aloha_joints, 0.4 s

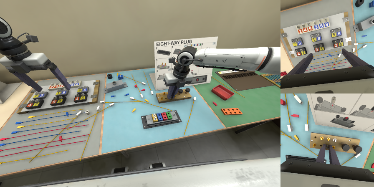R joints 96 44 -108 96 -87 76 47, 483 -230 36, 0 0 -100, 8 -100 0, 15. L joints 120 54 -124 82 108 -84 22, 510 390 147, 0 0 -100, 0 -100 0, 128. Torso joints 282. Base. Head -6 50. Camera 147 -8 485, 64 -6 -76, -10 -100 0
[2.091, 0.943, -2.164, 1.426, 1.889, -1.463, 0.377, 1.00, 1.679, 0.774, -1.877, 1.684, -1.520, 1.335, 0.814, 0.12, 0.282, 0.000, 0.000, 0.000, -0.100, 0.870]

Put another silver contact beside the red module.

[2.091, 0.943, -2.164, 1.426, 1.889, -1.463, 0.377, 1.00, 1.679, 0.772, -1.876, 1.683, -1.519, 1.335, 0.814, 0.00, 0.282, 0.000, 0.000, 0.000, -0.098, 0.870]
